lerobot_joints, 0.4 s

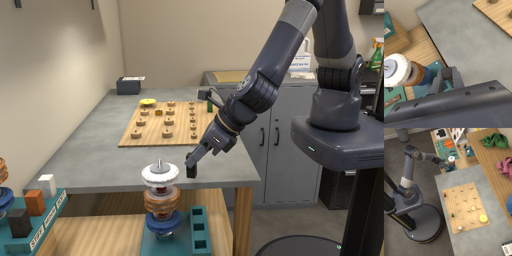R joints -36 45 91 -62 39 -74, 558 207 969, 59 -25 -76, -38 -92 1, 21. Torso joints 566. Base. Camera 653 862 1302, -14 -92 -36, -99 15 -2
{"j1.pos": -35.6, "j2.pos": 44.7, "j3.pos": 90.7, "j4.pos": -61.6, "j5.pos": 38.6, "j6.pos": -74.0, "grip.pos": 19, "t1.pos": 566.5, "forward.pos": 0.0, "left.pos": 0.0, "turn_left.pos": 0.0}

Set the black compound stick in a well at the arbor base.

{"j1.pos": -42.4, "j2.pos": 50.1, "j3.pos": 82.5, "j4.pos": -59.9, "j5.pos": 36.4, "j6.pos": -81.3, "grip.pos": 0, "t1.pos": 566.5, "forward.pos": 0.0, "left.pos": 0.0, "turn_left.pos": 0.0}
